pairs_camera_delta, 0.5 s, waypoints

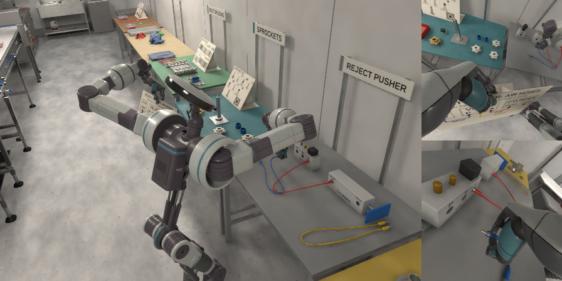R 425 105 2104, -1 83 56, 38 52 -76, 1, tips 24 42 132, 27 69 134, 9 56 79. L -335 -251 2171, 12 96 -24, -67 -10 -73, 0, tips 21 -48 152, 32 -64 154, 7 -67 154. Base. Camera 1240, -6 -86 -51

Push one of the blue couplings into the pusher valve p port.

R: position x=+65 y=-11 z=+22 rotation rx=+0.7 ry=+4.5 rz=+2.4 grip=-1 thumb thumb_x=+4 thumb_y=+17 thumb_z=-8 index index_x=+4 index_y=-17 index_z=-10 middle middle_x=+0 middle_y=+0 middle_z=+0 | L: position x=+0 y=-1 z=+0 rotation rx=-0.1 ry=-0.1 rz=+0.1 thumb thumb_x=+9 thumb_y=-32 thumb_z=-15 index index_x=-4 index_y=+19 index_z=-9 middle middle_x=+0 middle_y=+14 middle_z=-8
